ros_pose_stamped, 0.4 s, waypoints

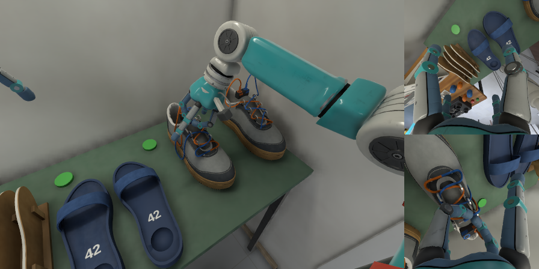R 459 -245 138, 22 39 -90, 85 38 37, 0, tips 0 -6 112, 85 0 118, 0 7 112, -82 0 119. L 479 88 312, 0 0 -100, 0 -100 0, 126, tips 0 73 123, 73 0 123, 0 -73 123, -73 0 123. Base. Head -36 44. Camera 142 -48 462, 58 -42 -70, -59 -81 0
right_pose: {position: {x: 0.4590, y: -0.2446, z: 0.1380}, orientation: {x: -0.509, y: -0.830, z: -0.228, w: 0.010}}
right_gripper: {position: 0.0003}
right_thumb: {thumb_x: 0.0000, thumb_y: -0.0064, thumb_z: 0.1117}
right_index: {index_x: 0.0847, index_y: 0.0000, index_z: 0.1177}
right_middle: {middle_x: 0.0000, middle_y: 0.0073, middle_z: 0.1121}
right_ring: {ring_x: -0.0822, ring_y: 0.0000, ring_z: 0.1191}
left_pose: {position: {x: 0.4793, y: 0.0882, z: 0.3122}, orientation: {x: -1.000, y: 0.000, z: 0.001, w: 0.000}}
left_gripper: {position: 0.1261}
left_thumb: {thumb_x: 0.0000, thumb_y: 0.0727, thumb_z: 0.1231}
left_index: {index_x: 0.0728, index_y: 0.0000, index_z: 0.1231}
left_middle: {middle_x: 0.0000, middle_y: -0.0728, middle_z: 0.1231}
left_ring: {ring_x: -0.0728, ring_y: 0.0000, ring_z: 0.1231}
base: {forward: 0.0000, left: 0.0000, turn_left: 0.000}
head: {pan: -0.629, tilt: 0.775}

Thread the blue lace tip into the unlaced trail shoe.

right_pose: {position: {x: 0.4575, y: -0.2431, z: 0.1403}, orientation: {x: -0.512, y: -0.826, z: -0.236, w: 0.020}}
right_gripper: {position: 0.0000}
right_thumb: {thumb_x: 0.0000, thumb_y: -0.0017, thumb_z: 0.1080}
right_index: {index_x: 0.0865, index_y: 0.0000, index_z: 0.1166}
right_middle: {middle_x: 0.0000, middle_y: 0.0000, middle_z: 0.1067}
right_ring: {ring_x: -0.0821, ring_y: 0.0000, ring_z: 0.1191}
left_pose: {position: {x: 0.4791, y: 0.0882, z: 0.3123}, orientation: {x: -1.000, y: 0.000, z: 0.001, w: 0.000}}
base: {forward: -0.0006, left: 0.0000, turn_left: 0.000}
